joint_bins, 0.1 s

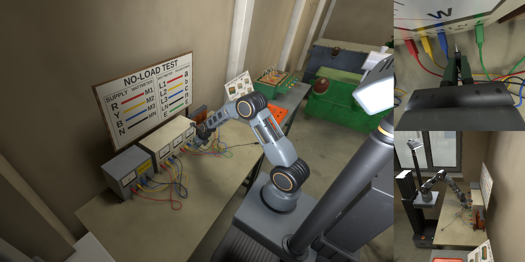R joints 12 42 101 15 16 -25, 588 -95 63, 38 -1 -93, -1 -100 0, 11. Torso joints 509. Base. Camera 67 616 872, 47 -63 -62, -79 -61 2

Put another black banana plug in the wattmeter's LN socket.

128 129 127 127 128 128 0 128 128 128 128
